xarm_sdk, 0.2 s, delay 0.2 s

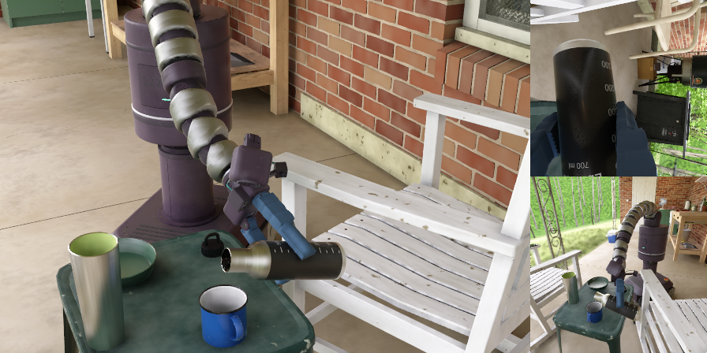R 716 579 572, 41 78 -46, 13 45 88, 70. Camera 1765 876 1233, -85 -30 -42, -33 94 -1
arm.set_servo_cartesian([715.5, 579.2, 572.1, 117.8, 4.7, 154.9])
arm.set_gripper_position(512)

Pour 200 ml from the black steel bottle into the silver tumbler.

arm.set_servo_cartesian([712.1, 585.6, 567.7, 118.1, 3.1, 154.9])
arm.set_gripper_position(444)
